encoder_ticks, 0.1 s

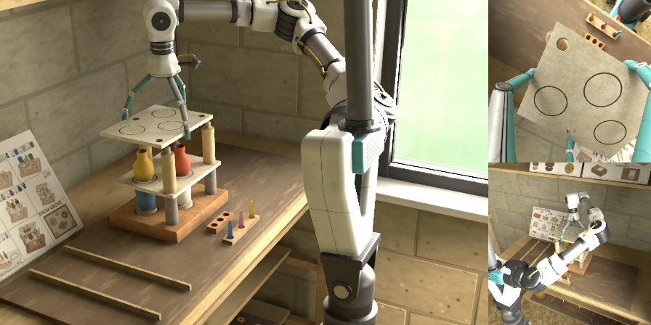R joints 126 38 -110 81 -70 95 130, 591 -181 275, 3 -6 -100, 1 100 -6, 175, tips 0 -81 202, 99 58 186, -99 57 186. Torso joints 290. Base. Camera -350 1142 887, 43 -80 -41, -88 -47 -2
3483,2478,796,2970,1249,3125,3527,175,0,-81,202,99,58,186,-99,57,186,290,0,0,2048

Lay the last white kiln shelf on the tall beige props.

3498,2512,780,2974,1250,3128,3496,175,0,-74,204,51,45,199,-55,47,199,289,0,0,2048
